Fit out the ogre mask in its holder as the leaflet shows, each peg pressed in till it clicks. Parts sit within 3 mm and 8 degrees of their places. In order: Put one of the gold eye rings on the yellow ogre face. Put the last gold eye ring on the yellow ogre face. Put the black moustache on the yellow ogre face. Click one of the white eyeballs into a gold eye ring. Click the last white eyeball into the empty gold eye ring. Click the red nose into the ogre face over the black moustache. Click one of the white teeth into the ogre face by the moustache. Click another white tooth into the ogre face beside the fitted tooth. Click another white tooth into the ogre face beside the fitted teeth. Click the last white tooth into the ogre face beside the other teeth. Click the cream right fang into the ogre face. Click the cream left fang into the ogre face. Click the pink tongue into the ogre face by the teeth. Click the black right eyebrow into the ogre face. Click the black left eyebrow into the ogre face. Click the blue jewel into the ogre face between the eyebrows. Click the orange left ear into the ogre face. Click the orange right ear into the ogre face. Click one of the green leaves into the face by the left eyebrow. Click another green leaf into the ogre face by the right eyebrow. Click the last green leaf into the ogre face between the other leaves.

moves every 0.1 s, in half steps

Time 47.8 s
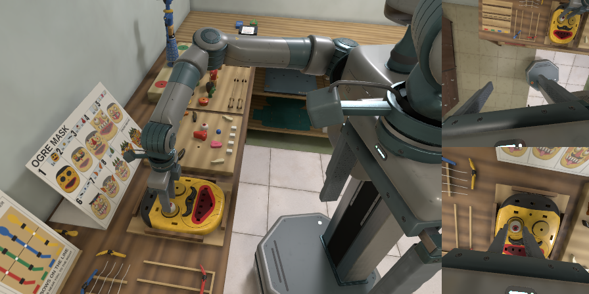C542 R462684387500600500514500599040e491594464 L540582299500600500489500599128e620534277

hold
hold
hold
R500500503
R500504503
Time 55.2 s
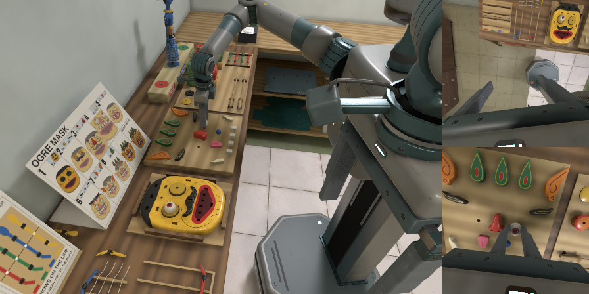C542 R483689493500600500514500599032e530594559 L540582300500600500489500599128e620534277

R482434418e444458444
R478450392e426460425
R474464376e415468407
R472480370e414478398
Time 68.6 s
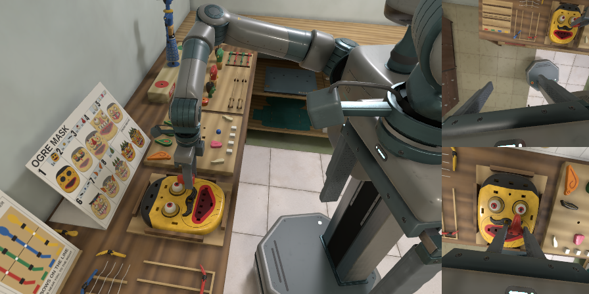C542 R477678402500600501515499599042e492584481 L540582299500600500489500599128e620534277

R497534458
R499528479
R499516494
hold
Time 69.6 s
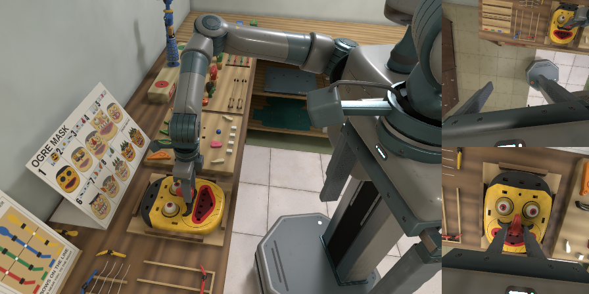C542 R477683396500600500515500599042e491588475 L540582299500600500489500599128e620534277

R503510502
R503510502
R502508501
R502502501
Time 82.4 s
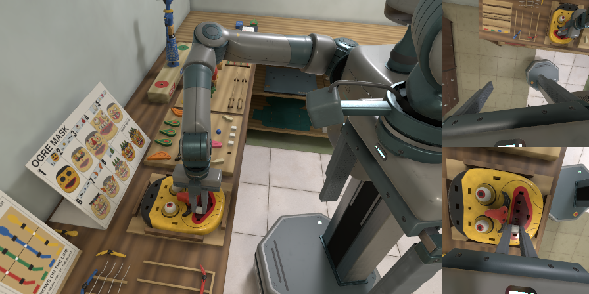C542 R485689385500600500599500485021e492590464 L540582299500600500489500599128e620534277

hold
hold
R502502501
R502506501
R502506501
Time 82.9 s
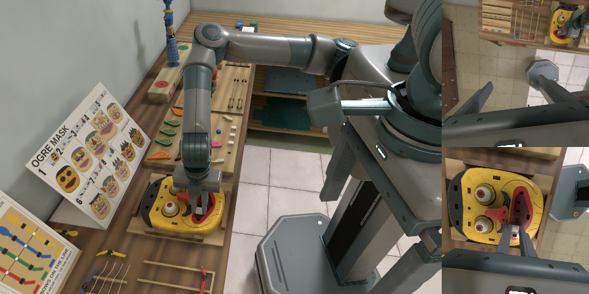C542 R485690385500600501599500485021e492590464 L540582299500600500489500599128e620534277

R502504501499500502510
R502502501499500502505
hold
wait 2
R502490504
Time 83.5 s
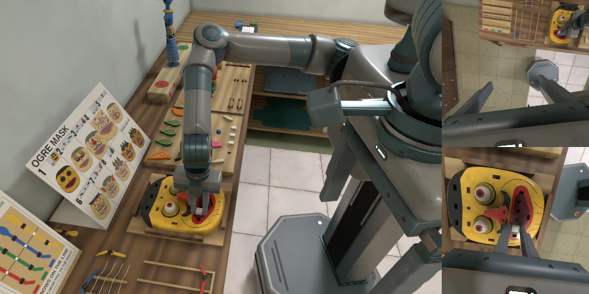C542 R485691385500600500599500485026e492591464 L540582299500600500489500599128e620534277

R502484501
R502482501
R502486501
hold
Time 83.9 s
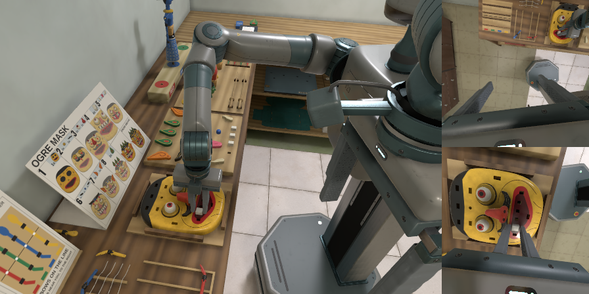C542 R485689385500600500599500485026e492589464 L540582299500600500489500599128e620534277

hold
hold
R503498502500500500481
hold
hold
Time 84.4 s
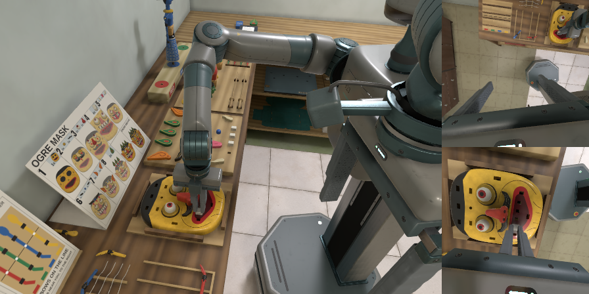C542 R485688385500600500599500485003e492589464 L540582299500600500489500599128e620534277

hold
R502500501
R502506501
R502518504
R504532505
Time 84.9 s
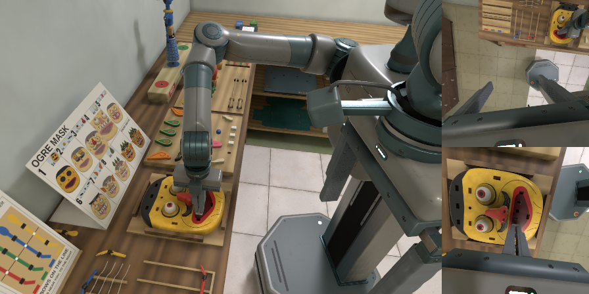C542 R485689385500600500599500485004e492590464 L540582299500600500489500599128e620534277

R504538508
hold
hold
hold
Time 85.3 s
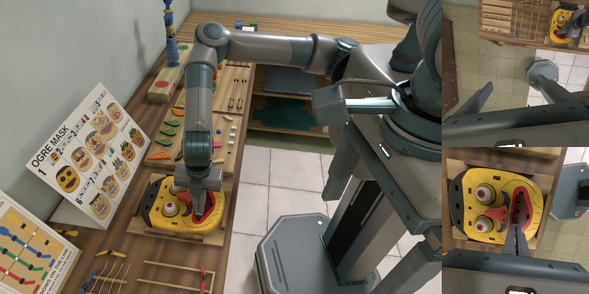C542 R485689385499600499599501485004e492590464 L541582300500600500489500599128e620534277

hold
hold
R505504509
R508474516
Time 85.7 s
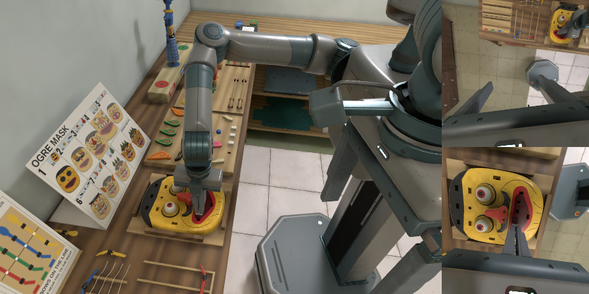C542 R485689386499600500599501485003e492590464 L540582299500600500489500599128e620534277

R515454537
R522440557500500500506
R532446586
R538462605500500500512e509460596
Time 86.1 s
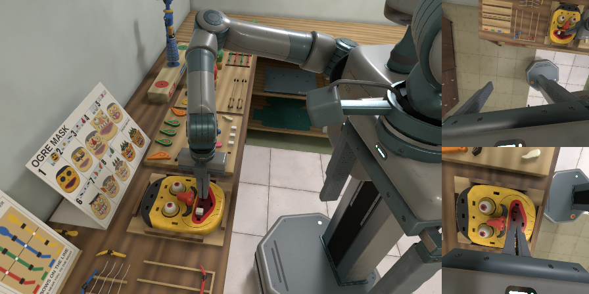C542 R489681396499600500599501485004e492584474 L540582300500600500489500599128e620534277

R539478616e513466604
R540490622501500498519
R541496623
R542498626501500498507
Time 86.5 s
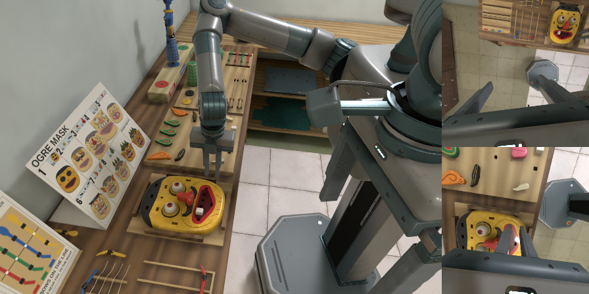C542 R495679417499600500599501485030e495578493 L540582299500600500489500599128e620534277

R543498624
R543500624501500498504e536498617
R543500624e543496614
R541502623e550500615
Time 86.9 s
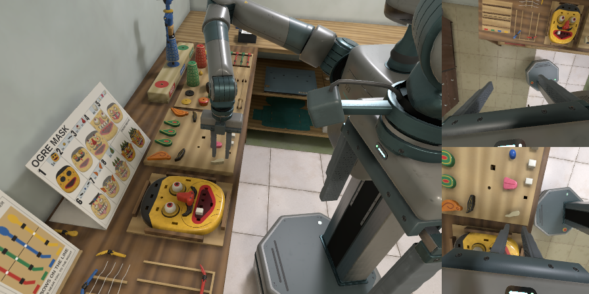C542 R502679438500600500599500485034e501578514 L540582300500600500489500599128e620534277

R541508623e556506617
R541516620
R540528615
R536536604
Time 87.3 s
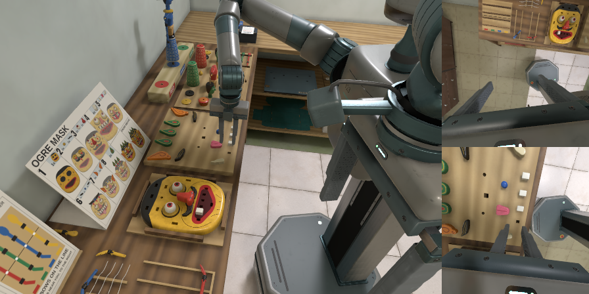C542 R508682458500600500599500486034e511580534 L540582300500600500489500599128e620534277

R529544583e547550577
R522546560e535558560
R513540535e519550535
R508530519
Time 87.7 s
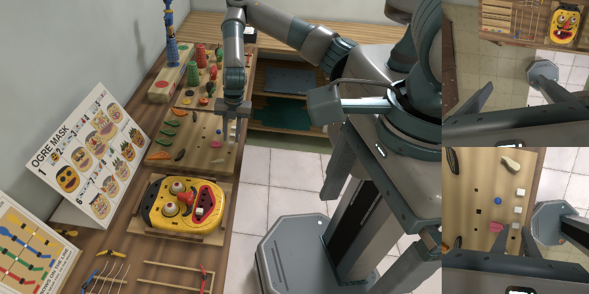C542 R511690468500600500599500486034e518589546 L540582300500600500489500599128e620534277

hold
hold
hold
hold
R502508501
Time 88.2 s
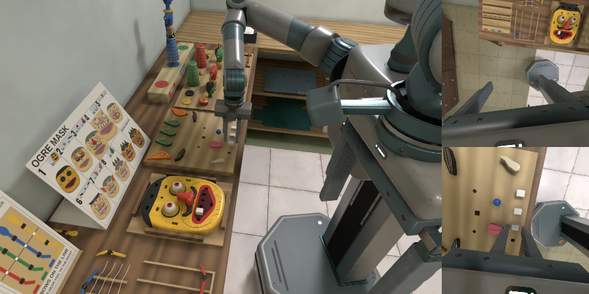C542 R511691469500600500599500485034e518591547 L540582300500600500489500599128e620534277

R502516501500498500493
R502518501
R502514501
R502508501
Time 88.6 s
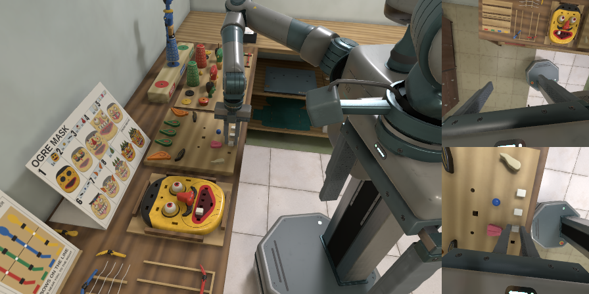C542 R511694469500600500599500486027e518593547 L540582300500600500489500599128e620534277

hold
hold
R502500501500500500495
hold
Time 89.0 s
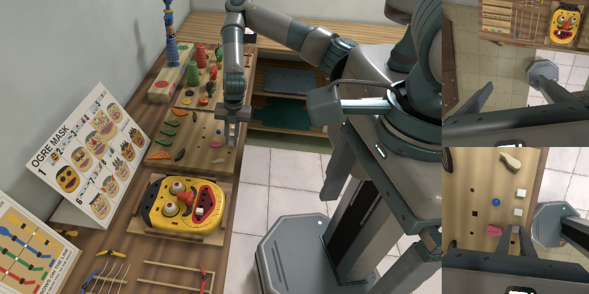C542 R511694469500600500599500486022e518593547 L540582300500600500489500599128e620534277

hold
hold
R502500501499500502490
R502500501499500502490
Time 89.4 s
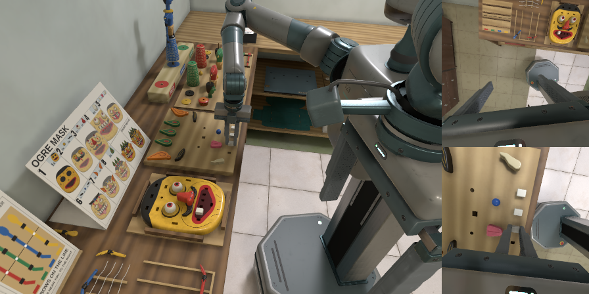C542 R511694469500600500599500486021e518593547 L540582300500600500489500599128e620534277

R502500501500500500490
hold
hold
hold
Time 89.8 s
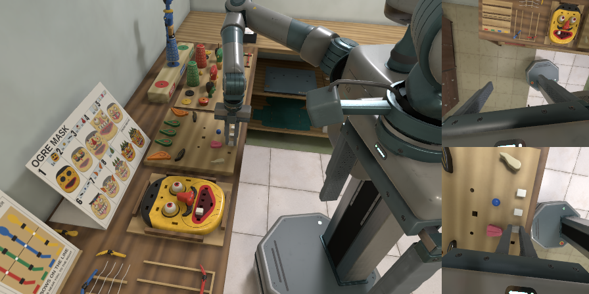C542 R511694469500600500599500486021e518593547 L540582300500600500489500599128e620534277

R503488500
R501474498
R497452490
R493438477
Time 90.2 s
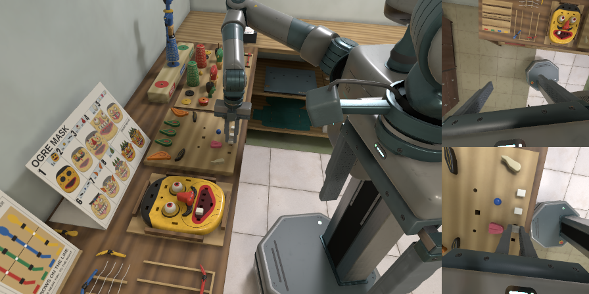C542 R511689468500600500599500486021e518591547 L540582300500600500489500599128e620534277

R484430449e471448455
R474430422e452446425
R467438396e438446401
R461450381e433460385
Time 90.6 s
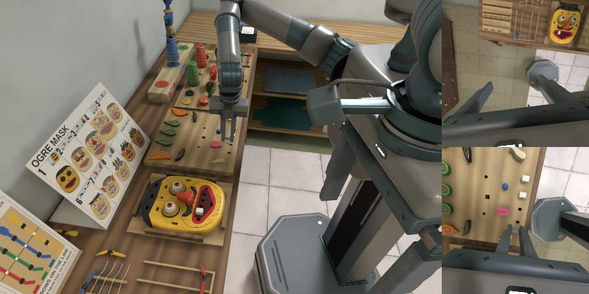C542 R506678454500600501599500486021e511583536 L540582300500600500489500599128e620534277

R458464374e435470379
R458476371499502502500e439482377
R459486370e444494373
R458494369e451498374
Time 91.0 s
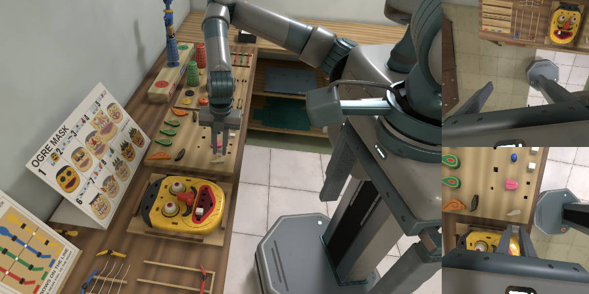C542 R500674435500600501599500486021e501578514 L540582299500600500489500599128e620534277

R458498369e458504374
R456500370e466510375
R456498370e472514377
R457502373e477520376
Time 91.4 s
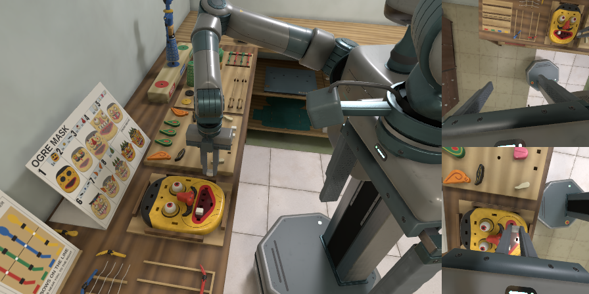C542 R492674409501600501599500485021e494579491 L540582299500600500489500599128e620534277

R459516380e482528383
R465532395
R477550432
R489560466
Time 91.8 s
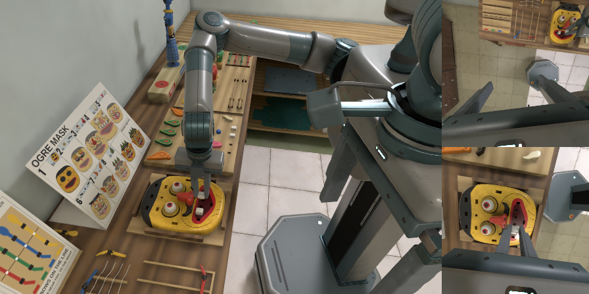C542 R486680392501600501599500486021e492585473 L540582299500600500489500599128e620534277

R496554495
R500540503
R502520504
hold
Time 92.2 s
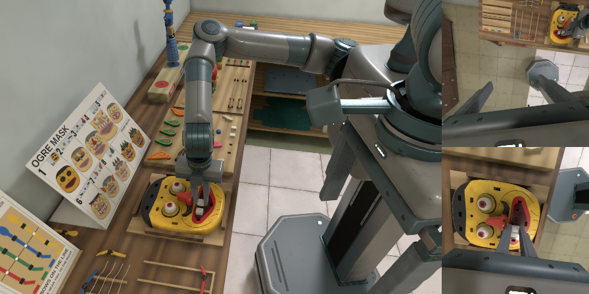C542 R486687391500600500599500486021e491590471 L540582300500600500489500599128e620534277

hold
hold
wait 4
R502498504
hold
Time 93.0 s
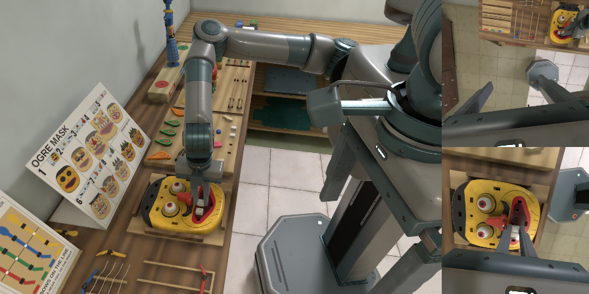C542 R486687391500600500599500486021e491590471 L540582299500600500489500599128e620534277

hold
hold
hold
R500502503
R500506503
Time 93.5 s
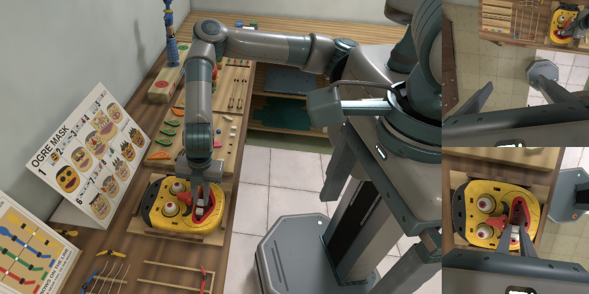C542 R486687392500600500599500486021e491590471 L540582299500600500489500599128e620534277

R502508504
R503510502
hold
hold
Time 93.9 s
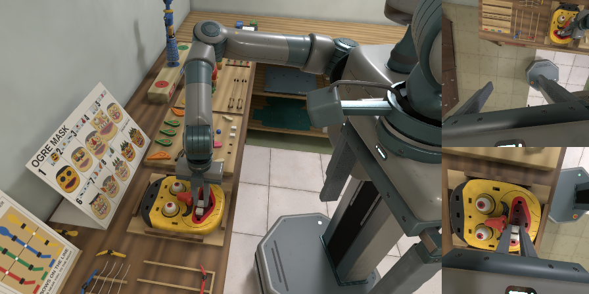C542 R486689392500600500599500486021e491591471 L540582299500600500489500599128e620534277

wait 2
R502502501
R502506501
R502508501
R500506503500502500510
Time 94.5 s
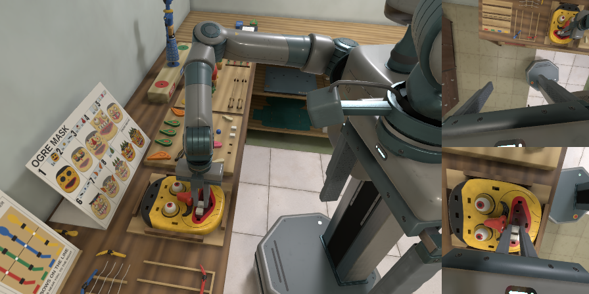C542 R486690392500600500599500486021e491592471 L540582299500600500489500599128e620534277

R500502503500502500505
hold
hold
R503496502
R503490502
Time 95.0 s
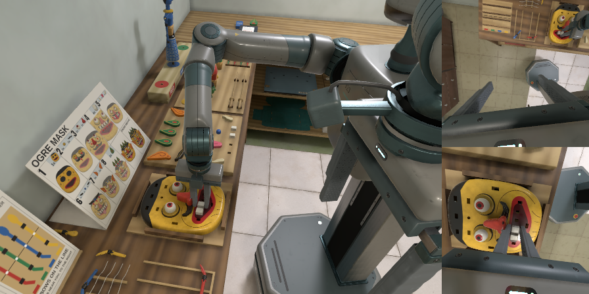C542 R486691392500600501599500485026e491592471 L540582299500600500489500599128e620534277

R502484501
R502482501
R502486501
hold
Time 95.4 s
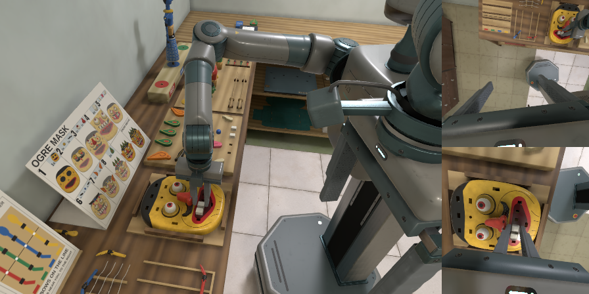C542 R486688392500600501599500485026e491591471 L540582299500600500489500599128e620534277

hold
R502498501
R502498501500500500481
hold
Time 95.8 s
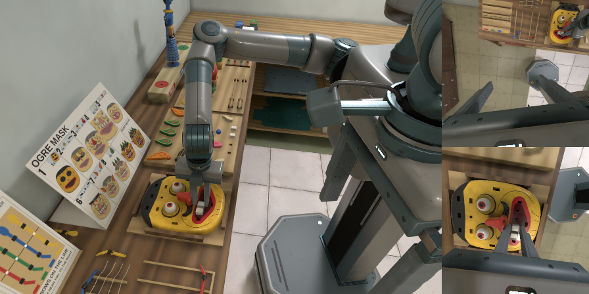C542 R486688392500600501599500485011e491591471 L540582299500600500489500599128e620534277

hold
hold
R502502501
R502508501
R503518502
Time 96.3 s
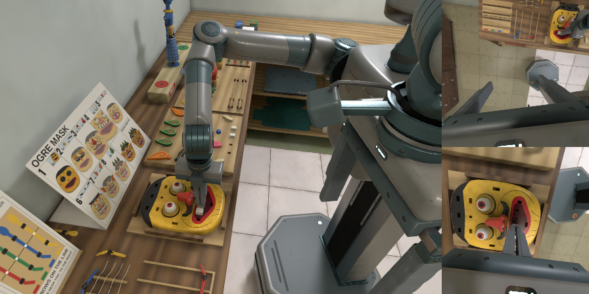C542 R486689391500600501599500485004e491591471 L540582299500600500489500599128e620534277

R505530506
R505536506
hold
hold
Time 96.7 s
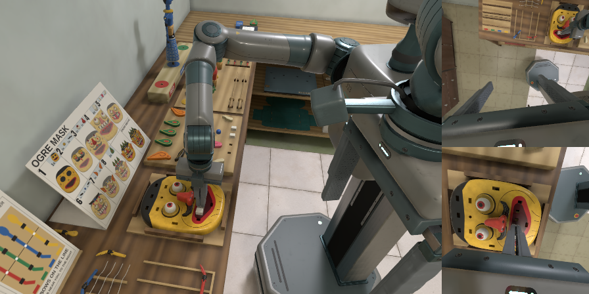C542 R486689391499600500599501485004e491592471 L541582300500600500489500599128e620534277

hold
hold
hold
hold
R506502512e501494506
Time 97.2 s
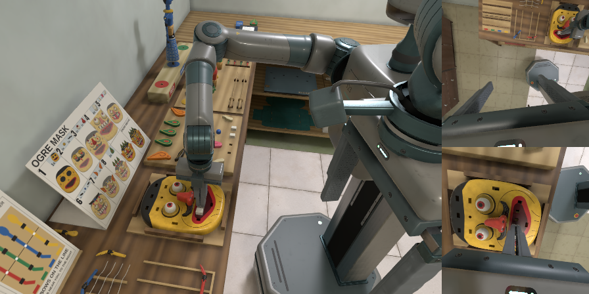C542 R486689391499600500599501484004e491592471 L541582300500600500489500599128e620534277

R508472519e503474515
R514452541
R522438563500500500506
R533446591
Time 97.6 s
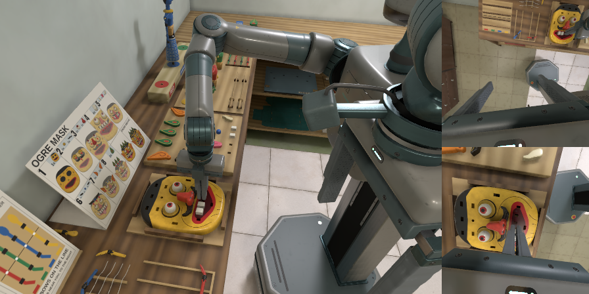C542 R487684397500600500599500485004e492586477 L540582299500600500489500599128e620534277

R540462612500498500512
R540480625
R541492630500500500507e527482619
R541498630e533486621
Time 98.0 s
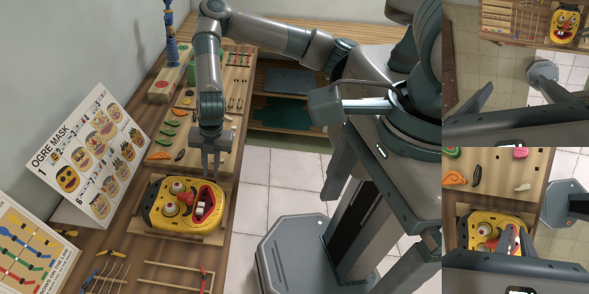C542 R493679414499600500599501485023e495582497 L540582300500600500489500599128e620534277

R542498631501500498507e538492623
R544498633e544500626
R544498633501500498504e553502624
R544500633e562506626
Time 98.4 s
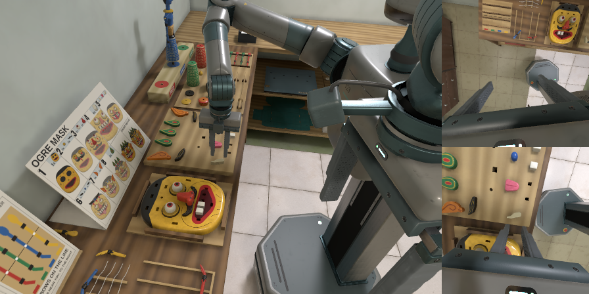C542 R500679440499600500599501485034e502580519 L540582299500600500489500599128e620534277

R544502630e570508625
R544508630e578516624
R543514627e585526619
R540526622e589532614
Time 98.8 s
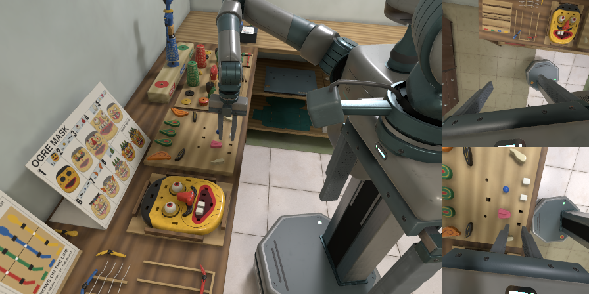C542 R506680459499600499599501485034e516583542 L540582300500600500489500599128e620534277

R538536611
R530544589
R523546566e550548554
R513540538e528544532
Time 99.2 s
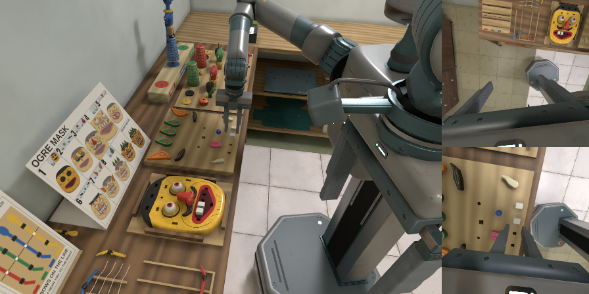C542 R512687479500600499599500485034e529590557 L540582300500600500489500599128e620534277

R507530521e513538515
R504518508
hold
hold
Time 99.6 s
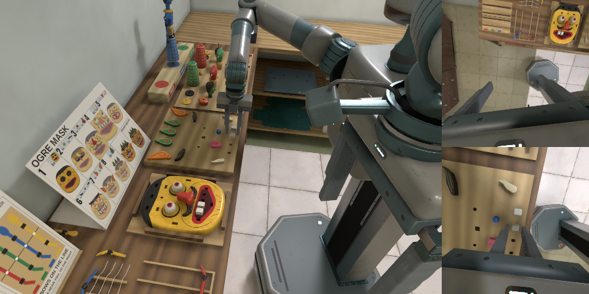C542 R513691481500600500599500485034e531595559 L540582300500600500489500599128e620534277

hold
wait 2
R501498498
hold
R501500498
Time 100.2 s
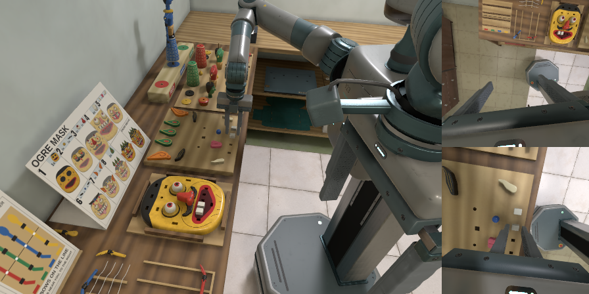C542 R513691481500600500599500485034e530595559 L540582300500600500489500599128e620534277

R501500498
hold
hold
hold
R502506501
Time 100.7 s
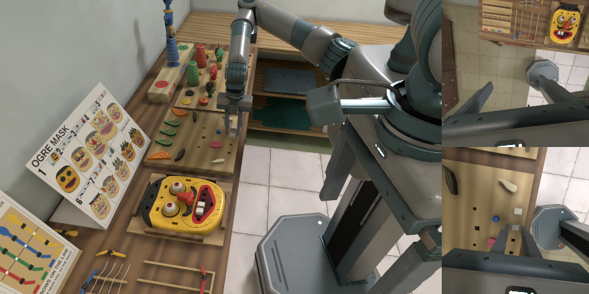C542 R513691481500600500599500485034e530595559 L540582300500600500489500599128e620534277

R502514501500498500493
R502518501
R500514500
R501508498
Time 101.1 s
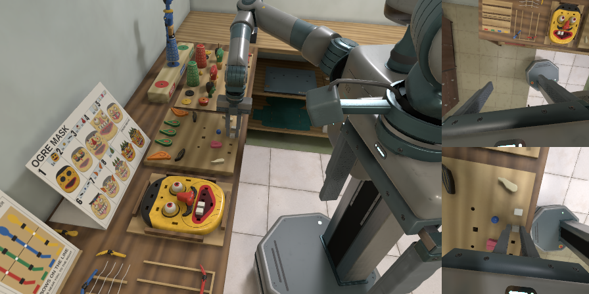C542 R513694481500600500599500486027e529597558 L540582300500600500489500599128e620534277

hold
hold
R502498501500500500495
R502500501
hold
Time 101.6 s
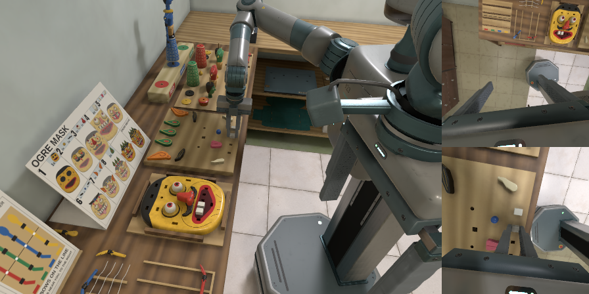C542 R513694481500600500599500486022e529597558 L540582300500600500489500599128e620534277

hold
R502500501500500500490
R502500501500500500490
R502500501500500500490
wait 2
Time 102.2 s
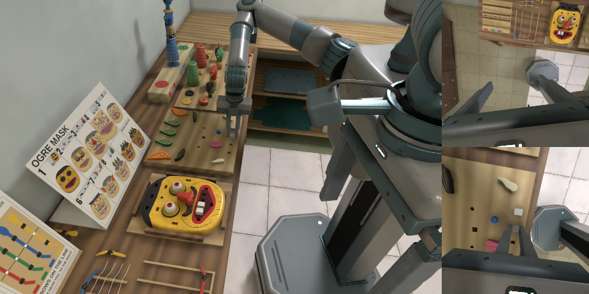C542 R513694481500600500599500486021e529597558 L540582300500600500489500599128e620534277

R502488501
R501476498
R499456492
R496440479
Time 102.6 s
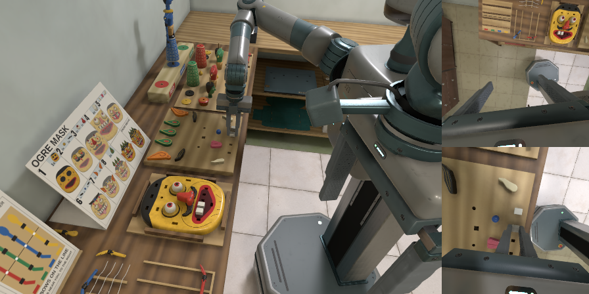C542 R513692481500600500599500486021e530596559 L540582300500600500489500599128e620534277

R487430455e465454463
R478430427e441446439
R469438403e421446416
R465450389e412454394
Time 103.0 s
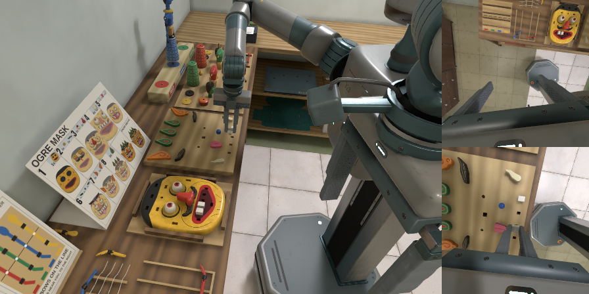C542 R509680470500600500599500486021e522587550 L540582300500600500489500599128e620534277

R463464381e413464387
R463474378e419470382
R462484377499502502500
R462492377
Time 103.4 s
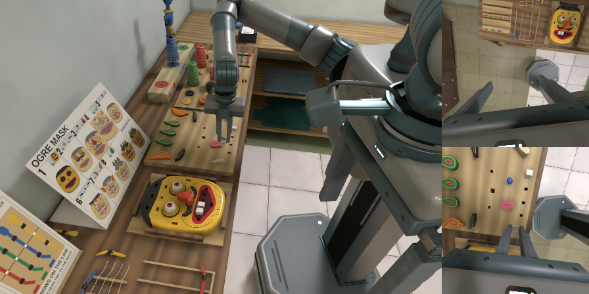C542 R503675449500600501599500486021e507581529 L540582300500600500489500599128e620534277

R462496377
R463498375e447500378
R460498375e455502379
R460498375e462504379
